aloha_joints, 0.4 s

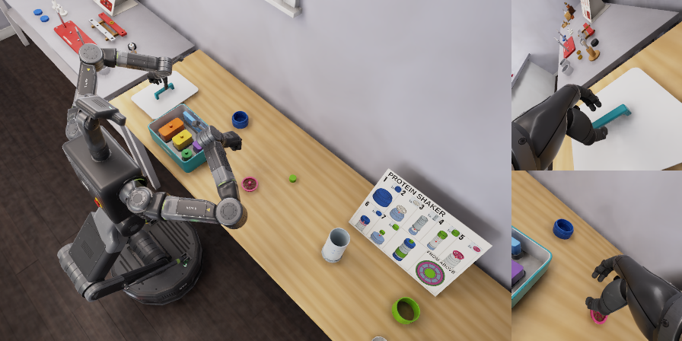R joints 109 57 -84 124 -108 84 -113, 457 -198 157, 0 1 -100, 100 2 0, 40, tips 15 19 125, 24 74 125, 6 74 125, -10 40 66, -22 39 59. L joints 126 46 -130 94 83 -97 133, 505 386 80, 0 0 -100, 4 -100 0, 41, tips 14 -19 124, 24 -75 125, 7 -74 125, -10 -40 66, -21 -39 60. Torso joints 234. Base. Camera -88 -940 1435, 37 39 -84, 73 -68 0
[2.194, 0.795, -2.263, 1.642, 1.445, -1.700, 2.320, 0.42, 0.014, -0.019, 0.124, 0.024, -0.075, 0.125, 0.007, -0.074, 0.125, -0.010, -0.040, 0.066, -0.021, -0.039, 0.060, 1.898, 0.996, -1.474, 2.170, -1.892, 1.472, -1.980, 0.41, 0.015, 0.019, 0.125, 0.024, 0.074, 0.125, 0.006, 0.074, 0.125, -0.010, 0.040, 0.066, -0.022, 0.039, 0.059, 0.234, 0.000, 0.000, 0.000]

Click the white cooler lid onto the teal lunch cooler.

[2.194, 0.795, -2.263, 1.642, 1.445, -1.700, 2.320, 0.43, 0.015, -0.019, 0.124, 0.024, -0.075, 0.125, 0.006, -0.074, 0.125, -0.010, -0.040, 0.065, -0.021, -0.039, 0.060, 1.901, 0.999, -1.474, 2.164, -1.899, 1.484, -1.973, 0.42, 0.015, 0.019, 0.125, 0.024, 0.074, 0.125, 0.006, 0.074, 0.125, -0.010, 0.040, 0.066, -0.021, 0.039, 0.059, 0.234, 0.000, 0.000, 0.000]
